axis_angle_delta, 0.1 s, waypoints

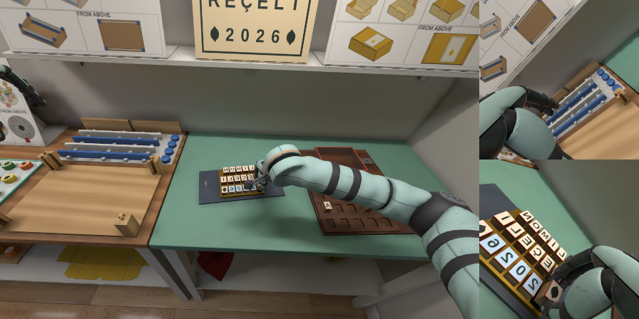R 564 -136 45, 0 0 -100, 100 1 0, 19, tips 12 24 104, 20 56 105, 5 56 105. L 523 304 328, 0 0 -100, -100 0 0, 81, tips 13 10 103, 18 -89 104, 3 -90 105. Base. Camera 207 -11 508, 70 -11 -70, -13 -99 3

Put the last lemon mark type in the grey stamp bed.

right position: 0.0 0.0 -0.5; rotation: 0.16 -0.16 -0.97 0.4; gripper: 0.4; thumb: 0.1 1.3 -0.4; index: -0.1 -0.7 -0.2; middle: 0.0 -0.7 -0.3
left position: 0.0 -0.1 0.0; rotation: -0.43 -0.85 -0.31 0.1
base: 0.0 0.1 0.0
